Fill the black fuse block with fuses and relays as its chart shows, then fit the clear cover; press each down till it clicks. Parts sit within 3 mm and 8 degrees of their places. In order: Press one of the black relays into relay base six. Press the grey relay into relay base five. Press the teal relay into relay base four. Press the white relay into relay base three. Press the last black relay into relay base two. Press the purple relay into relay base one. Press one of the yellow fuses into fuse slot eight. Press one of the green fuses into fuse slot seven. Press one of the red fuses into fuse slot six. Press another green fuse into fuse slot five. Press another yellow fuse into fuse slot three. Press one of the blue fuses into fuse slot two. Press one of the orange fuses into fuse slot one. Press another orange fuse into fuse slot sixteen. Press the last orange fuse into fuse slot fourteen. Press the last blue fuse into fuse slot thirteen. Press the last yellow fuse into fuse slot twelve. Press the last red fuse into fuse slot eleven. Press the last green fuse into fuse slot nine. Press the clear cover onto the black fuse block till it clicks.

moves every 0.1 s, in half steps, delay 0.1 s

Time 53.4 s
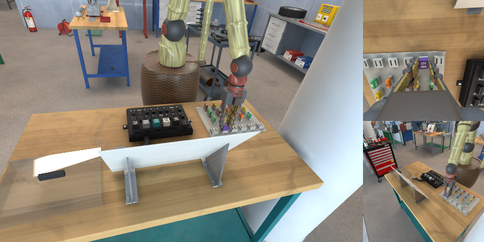C538 R566639433500600499404500473027e531483484

R499494502
R499482502
R497464500
R496446502
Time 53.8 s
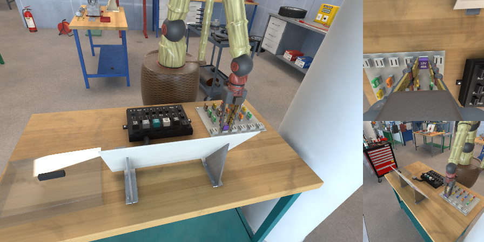C538 R566636432500600499404500473027e530482486

R492434503
R473428500
R449434498
R422454495
